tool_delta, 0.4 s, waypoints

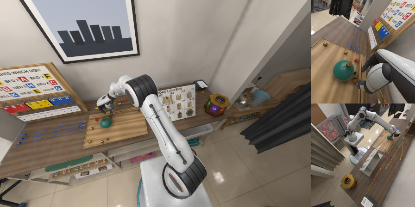R -416 725 550, -4 100 0, -100 -4 5, 19, tips 21 38 177, 23 95 178, 8 62 106, -14 57 94, -30 55 85. Base. Head -15 48. Camera 1596, 0 74 67, 100 0 0

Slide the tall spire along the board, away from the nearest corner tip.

R501496533500500500498t500503500i500499500m499500500r500500499l500500500 E500500
